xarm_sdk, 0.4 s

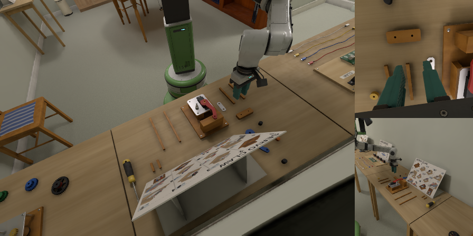R 704 180 123, 0 0 -100, 41 -91 0, 30. Base. Camera 1148 -59 648, -58 -6 -81, 11 98 -15
arm.set_servo_cartesian([704.1, 179.8, 123.3, 179.7, 0.1, 24.0])
arm.set_gripper_position(275)
base.move(0.0, 0.0, 0.0)

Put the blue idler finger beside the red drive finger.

arm.set_servo_cartesian([704.4, 179.6, 123.1, 179.7, 0.1, 24.0])
base.move(-1.5, 40.9, 0.0)
